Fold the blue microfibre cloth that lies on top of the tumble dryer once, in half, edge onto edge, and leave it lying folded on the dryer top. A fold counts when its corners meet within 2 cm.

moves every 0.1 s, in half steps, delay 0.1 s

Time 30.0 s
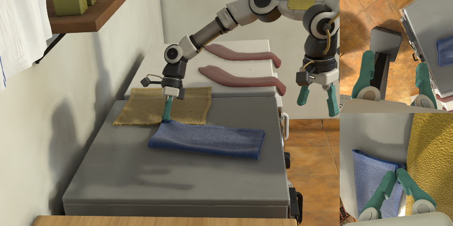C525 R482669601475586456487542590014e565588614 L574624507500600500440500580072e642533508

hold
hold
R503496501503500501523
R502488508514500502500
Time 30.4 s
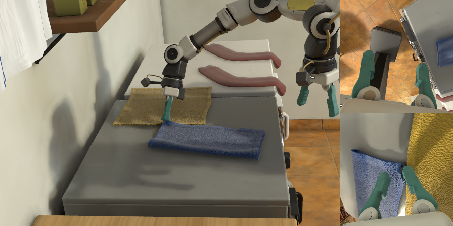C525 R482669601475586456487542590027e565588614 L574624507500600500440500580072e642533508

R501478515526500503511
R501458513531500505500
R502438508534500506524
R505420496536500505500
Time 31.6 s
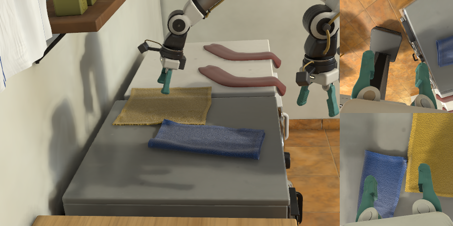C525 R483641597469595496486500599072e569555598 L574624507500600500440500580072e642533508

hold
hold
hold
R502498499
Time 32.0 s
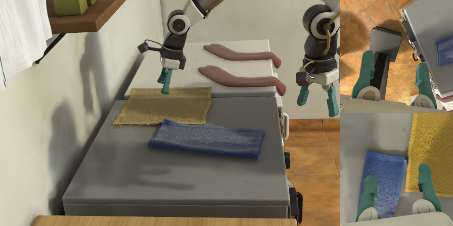C525 R483640596469595495485500599072e569555598 L574624507500600500440500580072e642533508

hold
hold
hold
hold
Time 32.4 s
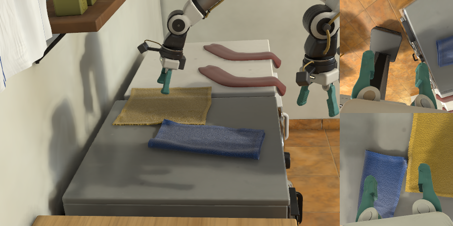C525 R483641596469595495485500599072e569555598 L574624507500600500440500580072e642533508

done
